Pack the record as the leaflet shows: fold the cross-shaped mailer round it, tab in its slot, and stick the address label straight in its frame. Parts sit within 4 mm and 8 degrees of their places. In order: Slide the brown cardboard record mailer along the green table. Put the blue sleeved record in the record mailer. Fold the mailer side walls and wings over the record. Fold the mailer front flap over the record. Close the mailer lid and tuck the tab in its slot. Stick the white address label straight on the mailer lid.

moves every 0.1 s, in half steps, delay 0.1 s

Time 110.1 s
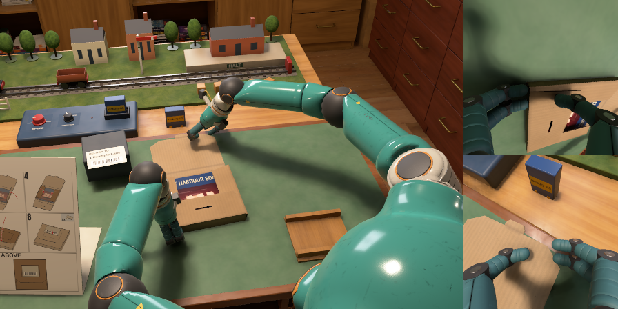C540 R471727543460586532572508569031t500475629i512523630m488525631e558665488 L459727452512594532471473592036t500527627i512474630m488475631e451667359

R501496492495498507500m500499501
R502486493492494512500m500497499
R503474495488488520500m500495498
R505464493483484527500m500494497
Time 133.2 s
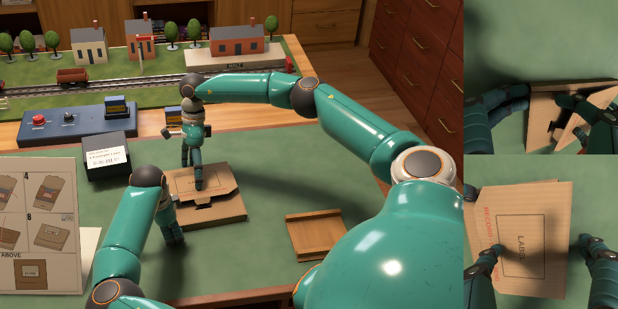C540 R468721493496596473473525593124t500429645i512570647m488571646e538653481 L459727452512593534471470591036t500528628i512475631m488475631e450668358

R502504496504500502500m500498501
R500502494506500500500
R502500493506500500500t500499500e509484505
R502500493504500502500t500499500
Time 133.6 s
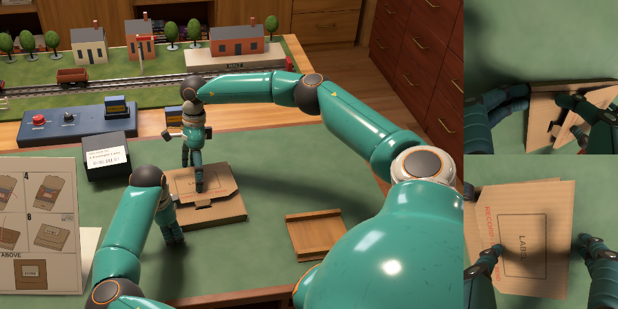C540 R469721492496597477473521594122t500430646i512570647m488570647e540651482 L459727452512593534471470591036t500528628i512475631m488475631e450668358

R502502493m500501500
R502504493t500499500
R501504492503500500500
R501504492
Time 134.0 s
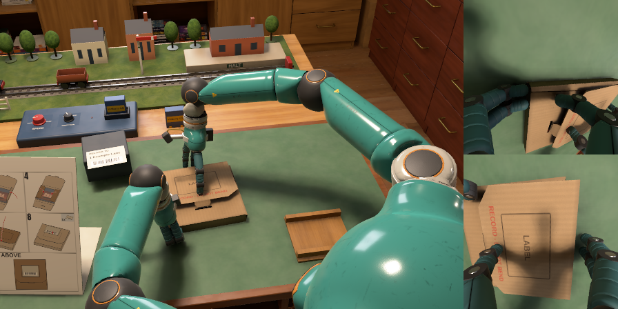C540 R469721491495597478473520594124t500429646i512570647m488571647e542649483 L459727452512593534471470591036t500528628i512475631m488475631e450668358

R501502492503500500500
R501502492504502502500
R502502493
hold
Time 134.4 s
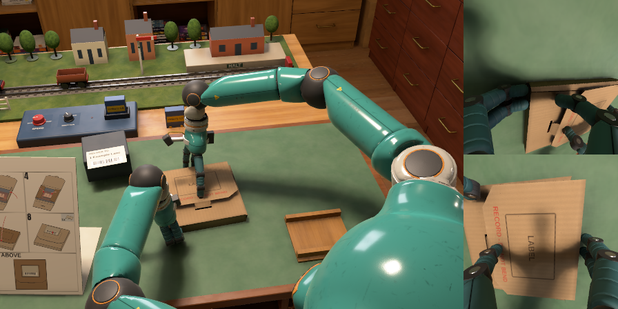C540 R470721489494598481474517595124t500429646i512570647m488571647e544648484 L459727452512593534471470591036t500528628i512475631m488475631e450668358

hold
R499504498
R499502496
R499502496
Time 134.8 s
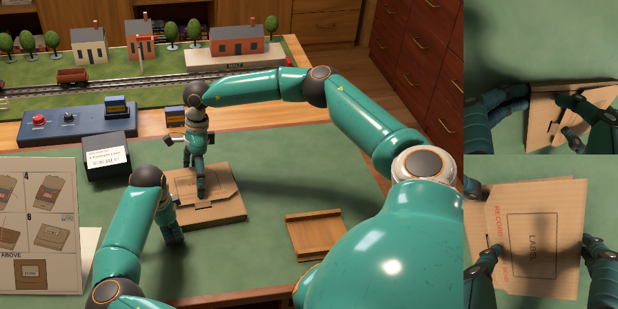C540 R470721488494598481474517595124t500429646i512571647m488571647e545648484 L459727452512593534471470591036t500528628i512475631m488475631e450668358

R500502494i500499500
R500502494m500499500
R500502494t500499499
R499502493502500499500i500497500m500497500
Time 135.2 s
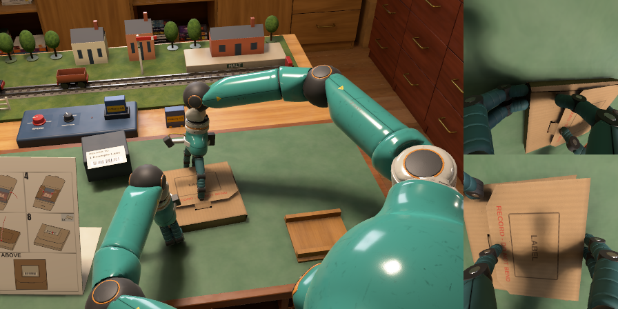C540 R470721487494598481474517595126t500429646i512572646m488572646e545648484 L459727452512593534471470591036t500528628i512475631m488475631e450668358

R501502492i500496501
R501502492501500502500m500496501
R501502492501500502500i500495502
R501502492503500500500i500494503m500495502
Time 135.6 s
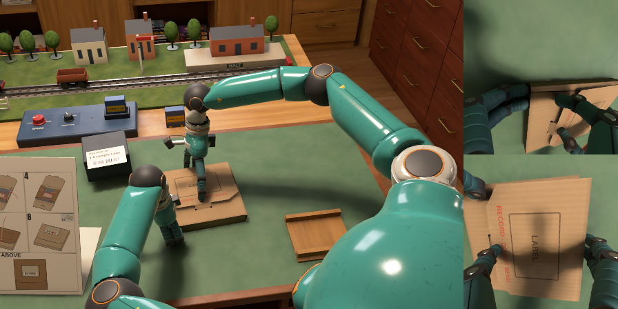C540 R470721486493598483474515595126t500428645i512573645m488572645e546647485 L459727452512593534471470591036t500528628i512475631m488475631e450668358

R501504492t500500501
R501504492i500493502m500495502
R502504490500500500500t500501501i500493502m500495502
R501504492i500493502m500495502
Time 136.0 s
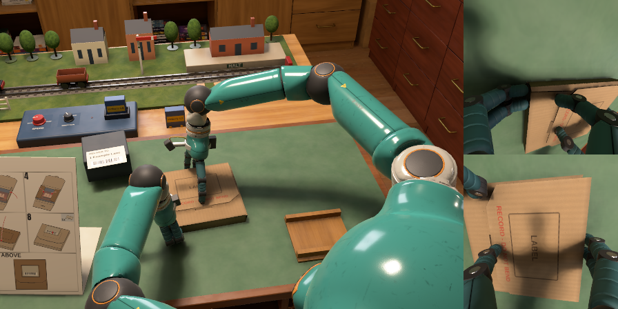C540 R471721485493599485474513596126t500428645i512571646m488571646e547646485 L459727452512593534471470591036t500528627i512475631m488475631e450668358

R501504492500500500500t500501500m500495502
Ri500493502
hold
R499504496499498498500i500492503m500494502
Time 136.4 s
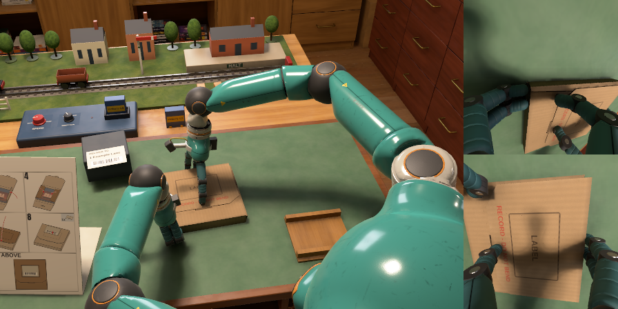C540 R471722484492599486474512596126t500429646i512572646m488572646e548646485 L459727452512593534471470591036t500528627i512475631m488475631e450668358

Lt500499502
Ri500491503m500493502
R499504493
R501504492t500501500i500491503
R499506490
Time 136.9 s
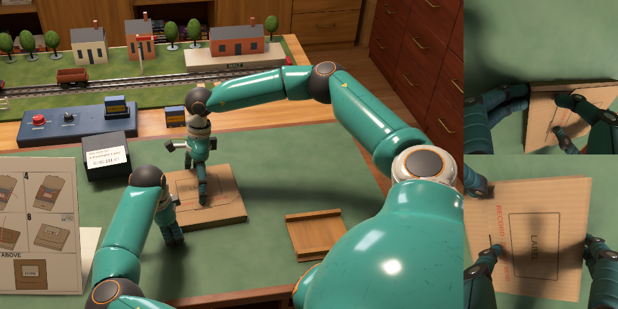C540 R471722484493599486474512596126t500428645i512572646m488571646e548646485 L459727452512593534471470591036t500528627i512475631m488474631e450668358

R499506490i500490503
Rm500493503
Ri500489503 Lt500499502
Rm500492503 Li500502499
hold
Ri500489503
R499504496i500488503m500492502 Lt500498501m500502499
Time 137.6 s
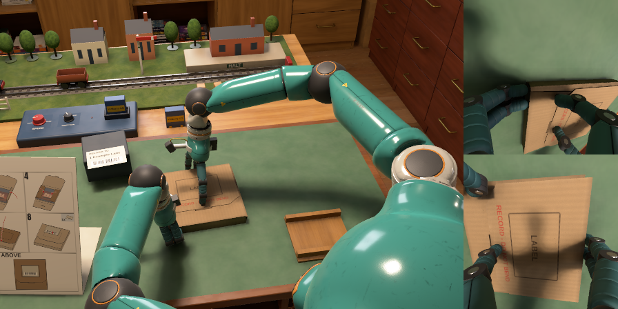C540 R471722484493599486474511596125t500428645i512571646m488571647e548646485 L459727452512593534471470591037t500528627i512474630m488474631e450668358

R496502501t500501501m500491502
R495500504m500492502 Lm500503499
R495496507 Li500503499
R495480507m500496501 Lt500497501
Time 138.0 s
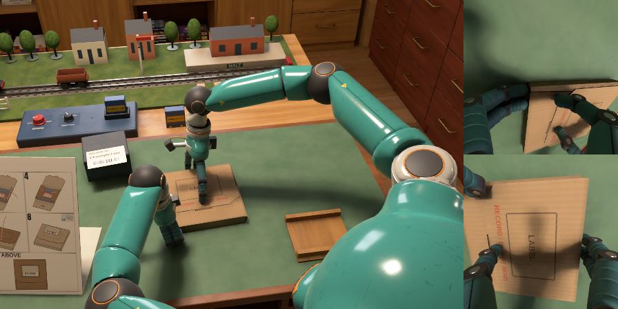C540 R471721485493599486474512596120t500429646i512566647m488566648e547646485 L459727452512593534471470591037t500528627i512474630m488474630e450668358

R495462504501500502500i500495502m500499501
R502454499505500506500i500497501m500501500
R510454497512502508500t500499499i500502500m500503499
R516456492517504511500i500507498m500505498
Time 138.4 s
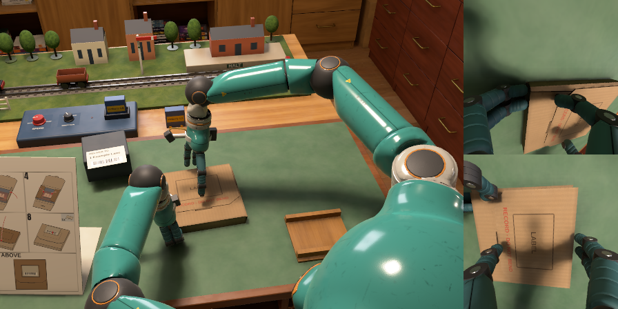C540 R471714486490599489474509596116t500430646i512562649m488565648e549643485 L459727452512593534471470591037t500528627i512474630m488474630e450668358

R518456487521506516500i500508498
R521456485523506518500
R521454482523504518500i500503499e548460504
R520456483524504516500m500501500
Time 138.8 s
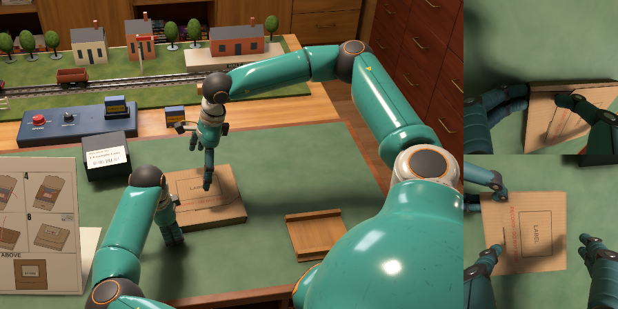C540 R475703483478597506478489597123t500429645i512569647m488569647e560635488 L459727452512593534471470591037t500528627i512474630m488474630e450668358

R518460485521504516500
R511478491512504508500
R503494500504502502500
R498502501
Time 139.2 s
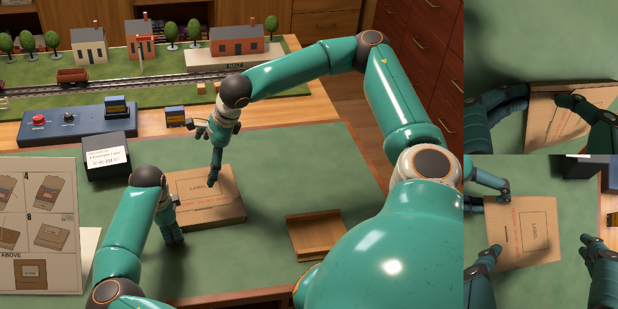C540 R478696481469593519483475595124t500428645i512570647m488570647e568629488 L459727452512593534471470591037t500528627i512474630m488474630e450668358

hold
R498502501497502500500t500506501i500496500m500496500 L500512500
R500500503493516504500t500513501i500488500m500488500 L500504500
R500498503486532509500 L500494497
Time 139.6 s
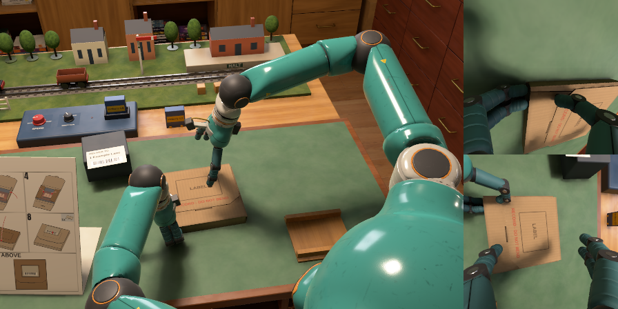C540 R478696481469593518485476596119t500431646i512567647m488568647e568629488 L459727452512593534471471591036t500528627i512474630m488474630e450668358

R498498501481542511500t500509500i500489500m500489500 L502478490
R497498497476546512500t500505500i500489500m500489500 L504462483500500500500t500499501i500501500m500501500
R495500491473552512500t500504500i500489500m500489500 L506450466500510506500t500509510i500491509m500491509
R493504488469560513500t500505500i500489500m500489500e503500500 L507446450498522510500t500532519i500468518m500468518e483484483
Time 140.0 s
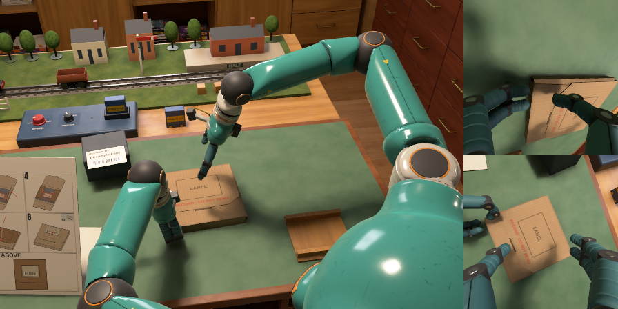C540 R478696480467593514519492598093t500443646i512553647m488553647e570630489 L460721449511594533472471591032t500525629i512476630m488476630e448665356

R490506482462568514500t500507500i500489500m500489500e501500502 L505444441497530515500t500543516i500458516m500458516e471464459
R489508478455574512500t500508500i500489500m500489500e501506502 L504446434498536520500t500536508i500461507m500461507
R489510475451578510500t500509500i500488500m500488500e498512501 L497458432495542522500t500522499
R487504475450582508500t500509500i500488500m500488500e501508502 L490462435495548525500t500511498i500490499m500490499
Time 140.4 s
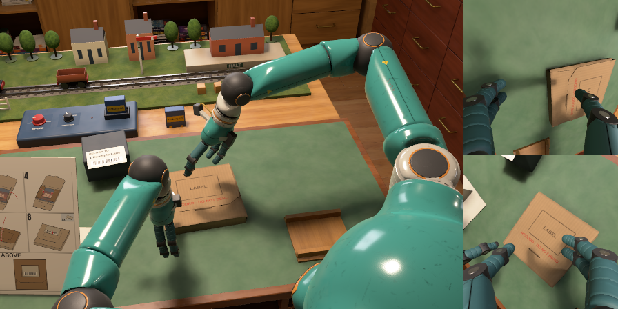C540 R476697476463593504565523573072t500450646i512540647m488540647e570631489 L460709436506595530499470595119t500568647i512432647m488432648e442658346

R489510475450580506500t500509500i500488500m500488500e501508502 L484478438493550526500t500505499
R489508475450576503500t500508500i500488500m500488500e500506503 L480482439495552528500
R491506476452570501500t500511499i500494499m500493499 L480482439495554528500
R492508478457564499500t500512499i500494499m500494499 L480486439493554529500
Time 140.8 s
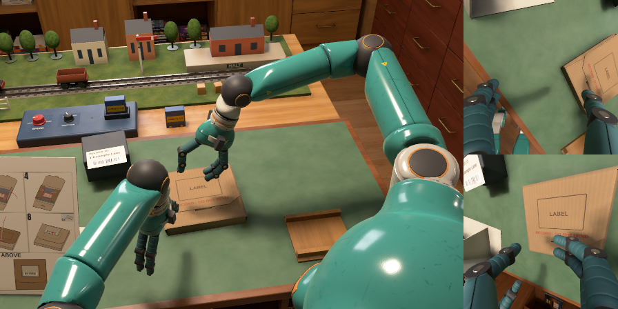C540 R473698470459591492590542512048t500461646i512526647m488526647e570632489 L456704421496596526541478588126t500575646i512426647m488426647e437651336

R492504481462554498500t500512500i500496500m500496500 L480484441493552529500
R493506482466546497500t500509500i500499500m500500501 L480486441495552528500
R492506484469540494500t500507498i500493499m500493499 L478484440495552528500
R493506485473534496500t500503500i500499500m500498500 L481486443496548527500
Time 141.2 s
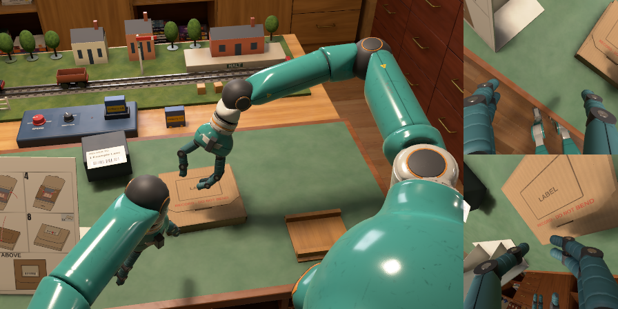C540 R471699466455588484586537464031t500474646i512522647m488523647e570634490 L451700408485595527576494565126t500575646i512426647m488426647e435646324

R494504492485520497500t500508498i500495499m500494498 L489492465497530515500
Rt500516495i500489496m500489496 L495498488498510504500
Rt500501500i500499500m500499500
R501502502500500500500t500496502i500504501m500505501
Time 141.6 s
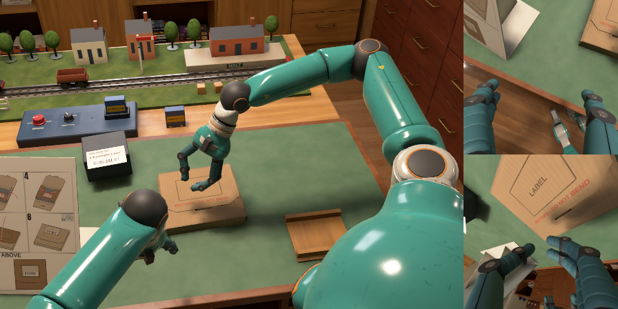C540 R470700464455587481581531450011t500485642i512514644m488514644e569635490 L449698402481594528587503549126t500575646i512426647m488426647e434644315

R502500499 B500500499
Rm500505501 B502503490
R500500500m500502501 B505508475
B508513458
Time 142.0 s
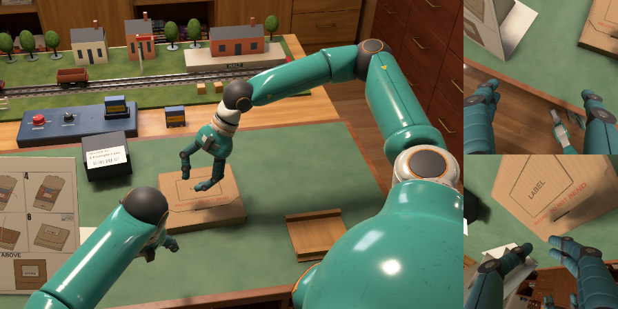C540 R472700466454587482580531448024t500479645i512520646m488521646e570635489 L450698404481594529588503548126t500575646i512426647m488426647e433644316

B510516445
B512518438
B512519438
B511517444
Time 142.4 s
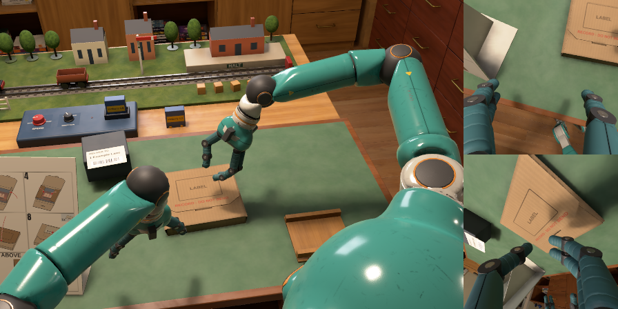C540 R485700476452587490570531436025t500479645i512520646m488521647e584635484 L452698419487594531595503532126t500575646i512426647m488426647e422644334

B508513455
B505508471
B502503487
hold
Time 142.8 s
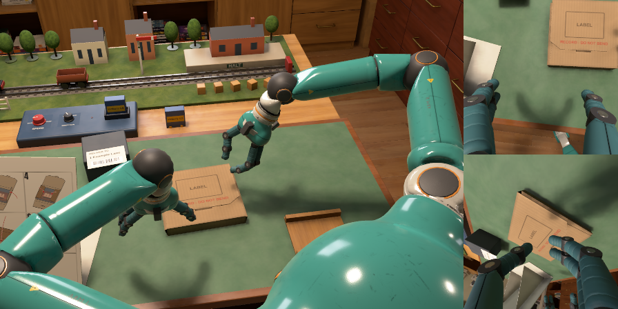C540 R495700482451587496562531428025t500479645i512520646m488521647e596635476 L455698430491594532598503521126t500575646i512426647m488426647e415644351

hold
hold
hold
R468490487491504518500
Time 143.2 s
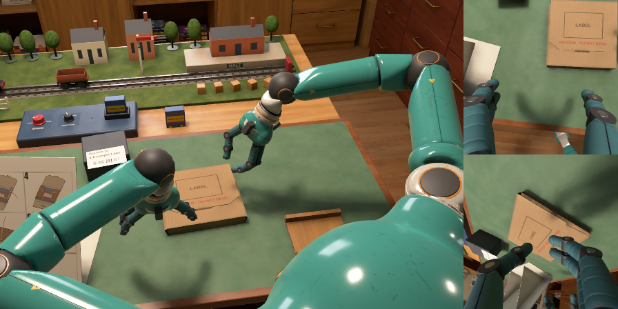C540 R495700482451587496562531428025t500479645i512520646m488521647e597635476 L455698430491594533598503521126t500575646i512426647m488426647e415644352

R434478474480510535500
R421470467472516544500
R415462467463522549500
R413454468451526554500
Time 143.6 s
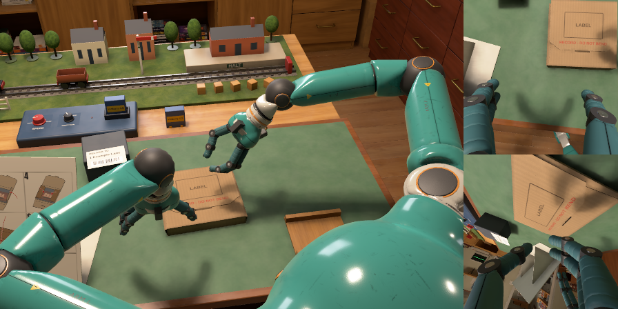C540 R480694476429570488546532417025t500478645i512520646m488521647e595639477 L455698430491594533598503521126t500575646i512426647m488426647e415644352

R415448477444532555500
R428450492440536550500
R440456503441536544500
R449470514440538534500
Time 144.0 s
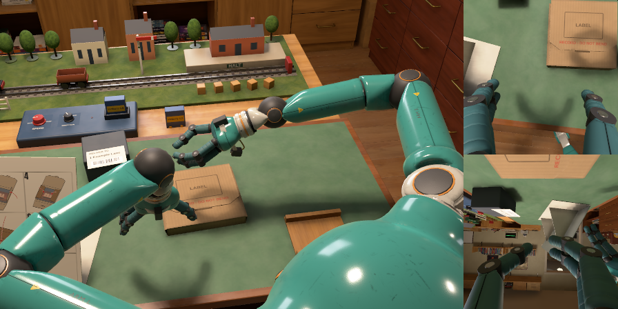C540 R462683472406532487515504401025t500478645i512520646m488521647e591648479 L455698430491594533598503521126t500575646i512426647m488426647e415644352

R456486519438538526500
R461498525439540520500
R463510528438540516500
R466518528436540514500
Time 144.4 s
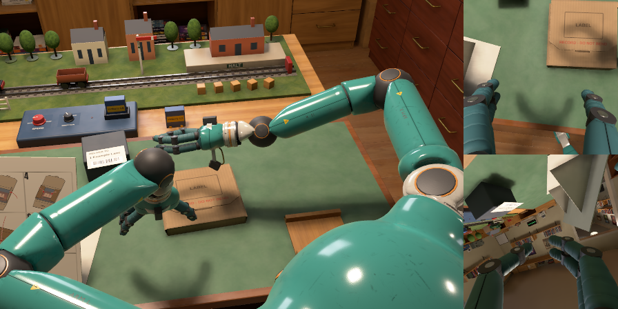C540 R452679477401511506490459409025t500478645i512521646m488521647e582647479 L455698430491594533598503521126t500575646i512426647m488426647e415644352

R469526529436540514500
R473530527439538515500
R477538522442534512500
R479544518445534509500
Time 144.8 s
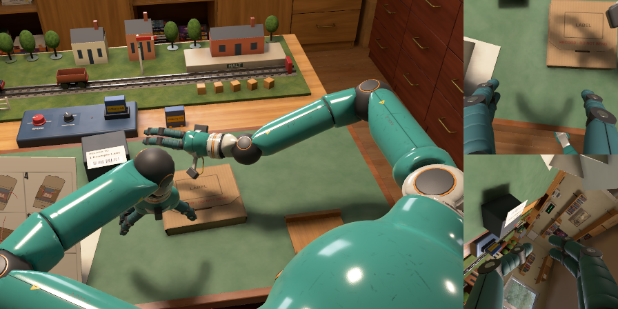C540 R446685484405510529475421445025t500478645i512521646m488521647e572654478 L455698430491594533598503521126t500575646i512426647m488426647e415644352

R479546512447532508500e457530489
R480552507448530507500
R480554501450530506500
R477558491451526504500
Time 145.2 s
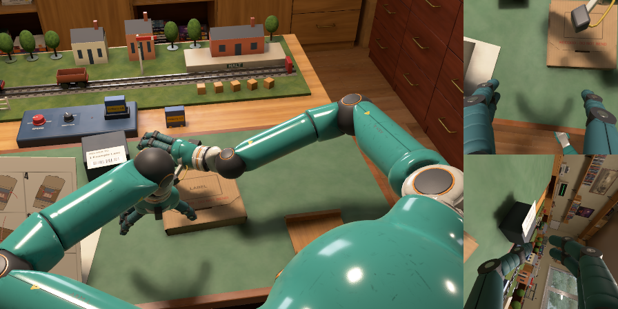C540 R441696487413520545472405488025t500478645i512521646m488521647e563661476 L455698430491594533598503521126t500575646i512426647m488426647e415644352

R476550484456522503500
R485534489473512502500
R496510495e490498498
R500500497500500500500e496492501
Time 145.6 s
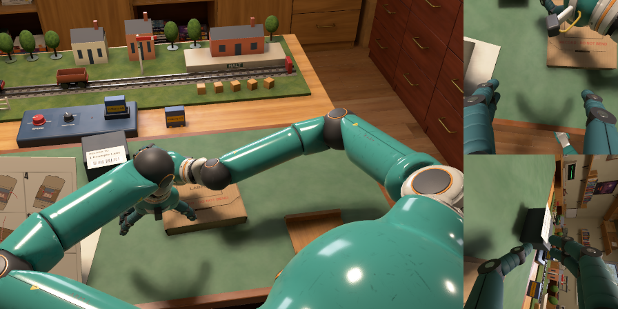C540 R438706485419531550474405517025t500478645i512521646m488521647e556669473 L455698430491594533598503521126t500575646i512426647m488426647e415644352

R500498500
R497502503t500501500m500499500
R478512511503500503500t500504499i500498500m500497499
R460522518506502508500t500501500i500501500m500499500
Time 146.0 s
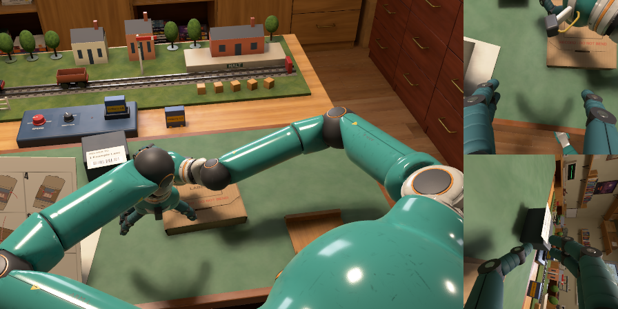C540 R437706485419530550474405516025t500479645i512521646m488521647e555668473 L455698430491594533598503521126t500575646i512426647m488426647e415644352

R457524520506502508500i500499500
R460518521504500507500
R469508519t500499500
R474504516
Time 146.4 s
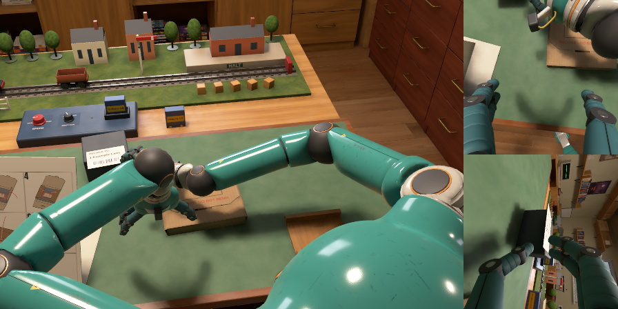C540 R428710489418524551480403513023t500480645i512520646m488520647e548675468 L455698430491594533598503521126t500575646i512426647m488426647e415644352

R476500515
R478498514e475492489
R485498507
hold
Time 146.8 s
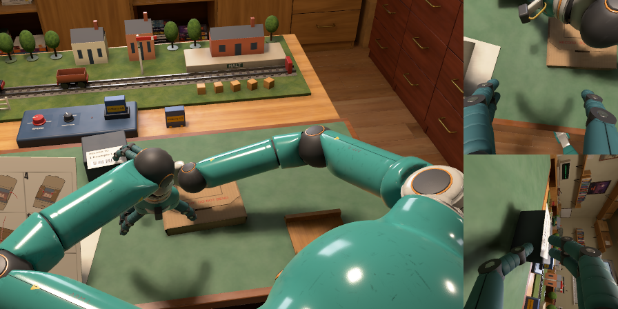C540 R423710493418524551480403513023t500479645i512519646m488520647e543675465 L455698430491594533598503521126t500575646i512426647m488426647e415644352

hold
Rt500504500i500497500m500496500
Ri500496500m500495500
Rt500504500m500495500
Rt500504500i500496500m500495500
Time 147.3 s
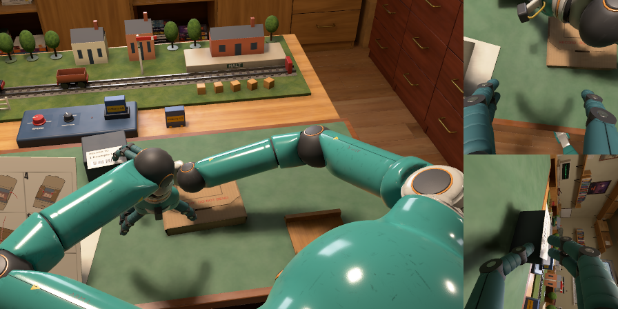C540 R422711493418524551480403513018t500482645i512518646m488518647e543675465 L455698430491594533598503521126t500575646i512426647m488426647e415644352

Rt500504500i500496500m500495500
Rt500504500i500496500m500495500
Rt500504500i500496500m500495500
Rt500504500i500496500m500495500
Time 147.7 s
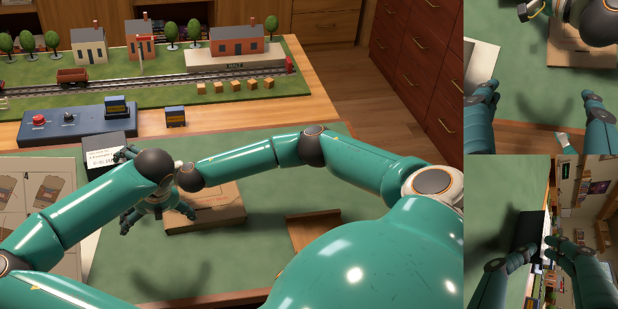C540 R422710493418524551480403513009t500486645i512513646m488512647e543675465 L455698430491594533598503521126t500575646i512426647m488426647e415644352

Rt500504500i500496500m500495500
Rt500504500i500496500m500497499
Rt500504500i500496500m500500499
Rt500504500i500496500
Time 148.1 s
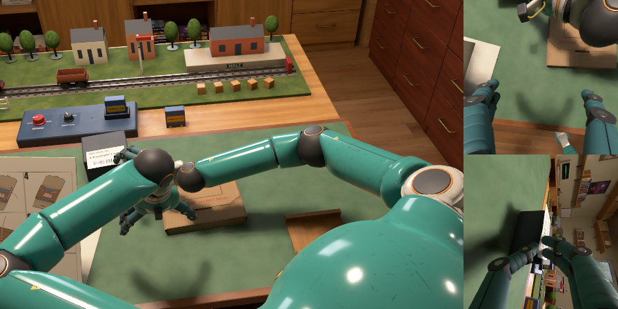C540 R423710492418524551480403513001t500491645i512509646m488509647e543675465 L455698430491594533598503521126t500575646i512426647m488426647e415644352

Rt500504498i500497499m500494498
Rt500516491i500487494m500484494
Rt500527482i500479488m500476488
Rt500530479i500476486m500475486
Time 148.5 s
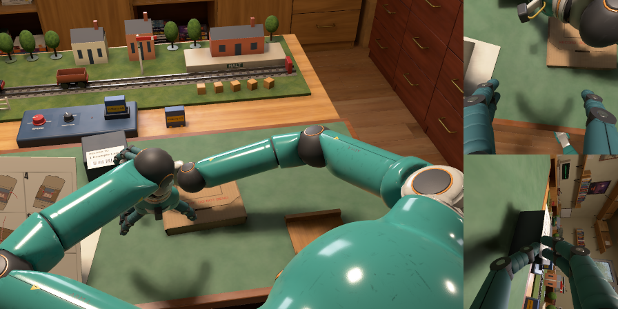C540 R423710492418524551480403513000t500493645i512508647m488508646e543675465 L455698430491594533598503521126t500575646i512426647m488426647e415644352

Rt500529480i500476486
Rt500528481
hold
hold
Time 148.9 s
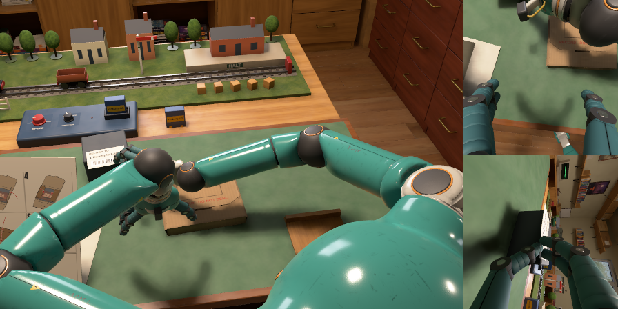C540 R422710493417524551480403513000t500495644i512507646m488506646e542675465 L455698430491594533598503521126t500575646i512426647m488426647e415644352

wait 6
R503496500495500491500
R501486502490500485500
R501480504487502482500
R501478507489502481500
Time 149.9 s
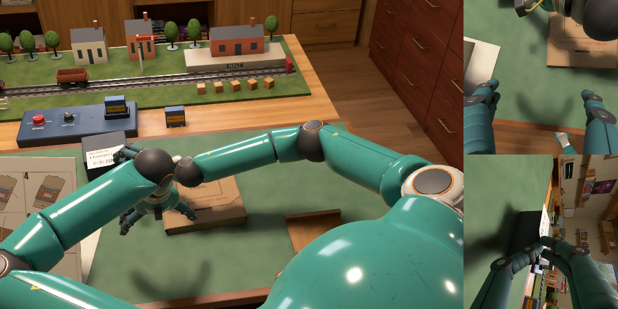C540 R422709493419530550475404516000t500495644i512507646m488506646e542670465 L455698430491594533598503521126t500575646i512426647m488426647e415644352

R499476511489500481500
R496476511489498481500t500526483m500476487
R496474514489500481500
R496474514489500483500
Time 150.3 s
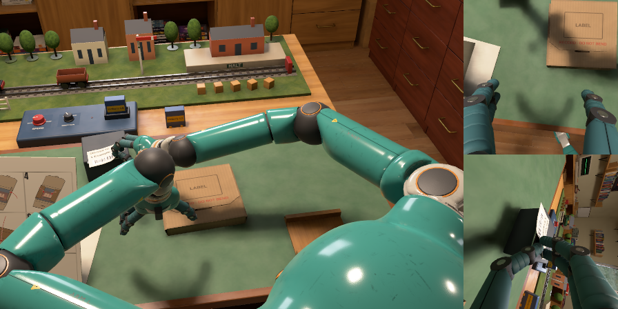C540 R422704495424545547462411523000t500495643i512507646m488506646e539658466 L455698430491594533598503521126t500575646i512426647m488426647e415644352

R494476515492500491500
R494480518
R494482521e489484493
R494480521
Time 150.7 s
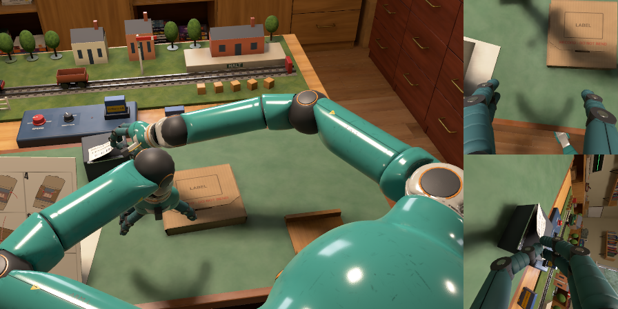C540 R421699498428553545455415528000t500495644i512507646m488506646e536651464 L455698430491594533598503521126t500575646i512426647m488426647e415644352

R494468518503500503500
R495458512505500506500
R500440503506500510500
R502430493507500512500
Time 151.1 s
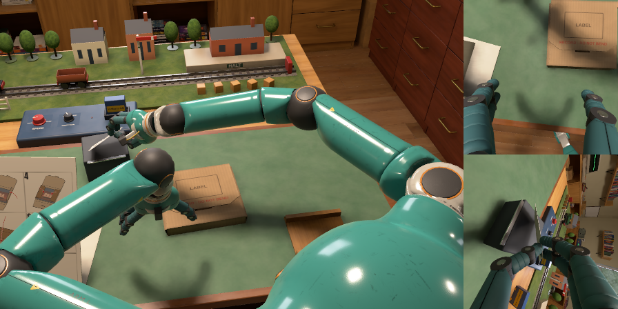C540 R419692502427550546457414526000t500495644i512507646m488506646e535648464 L455698430491594533598503521126t500575646i512426647m488426647e415644352

R502452496506500510500
R500486497
R500502500
hold
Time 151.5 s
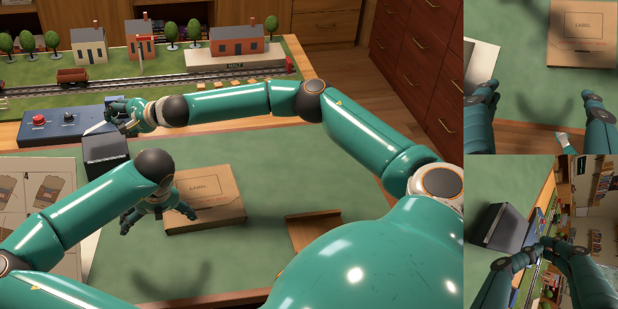C540 R420682501424544548463410523000t500495644i512507646m488506646e538645466 L455698430491594533598503521126t500575646i512426647m488426647e415644352

R507500499
R537508488499502498500e532490520
R568514475499506498500e558488532
R584516469500506500500
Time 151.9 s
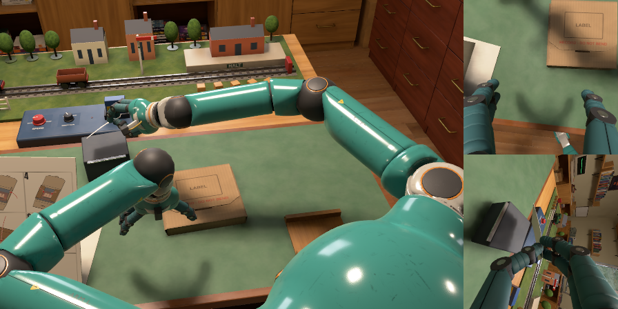C540 R423683500424544548463410524000t500495644i512506646m488506646e541644468 L455698430491594533598503521126t500575646i512426647m488426647e415644352

R585516468500506500500
R582520470
R579518470499504498500 L497500505
R579520470499506498500e558500516 L477504532
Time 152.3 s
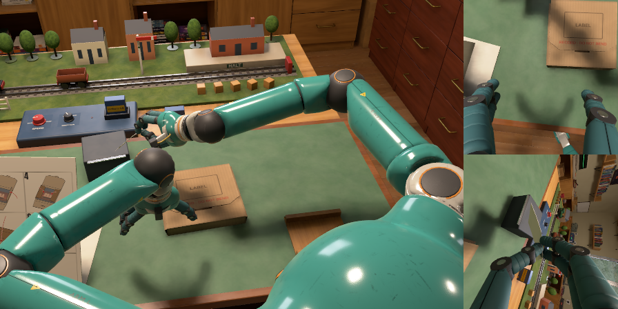C540 R441686493426544551464410525000t500495644i512507646m488506646e557645475 L455698430491594533598503521126t500575646i512426647m488426647e415644352

R576522473e552500512 L459510560502500499500
R573526472499504498500 L452512574503500497500
R572526474499504498500 L451512575504500499500
R570530475499504498500t500525484i500476486m500476486 L450512574
